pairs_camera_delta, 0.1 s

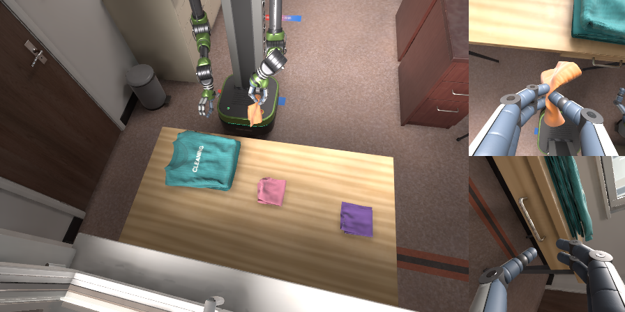R -167 -241 1542, -16 99 -4, -48 -11 -87, 30, tips 0 -24 145, 12 23 146, -12 23 146. L 122 -275 1332, 5 67 74, -97 -14 20, 0, tips 0 11 145, 12 -4 147, -12 -4 147. Base. Camera 2022, -11 -44 -89

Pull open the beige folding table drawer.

R: position x=+25 y=+30 z=+8 rotation rx=-1.7 ry=-10.2 rz=+1.1 grip=+1 thumb thumb_x=+0 thumb_y=+0 thumb_z=+0 index index_x=+0 index_y=+0 index_z=+0 middle middle_x=+0 middle_y=+0 middle_z=+0 | L: position x=+12 y=+3 z=-2 rotation rx=+0.0 ry=+0.0 rz=-0.1 thumb thumb_x=+0 thumb_y=-17 thumb_z=-8 index index_x=+0 index_y=+14 index_z=-8 middle middle_x=+0 middle_y=+14 middle_z=-7 | base forward=+0 left=+0 turn_left=+0.0
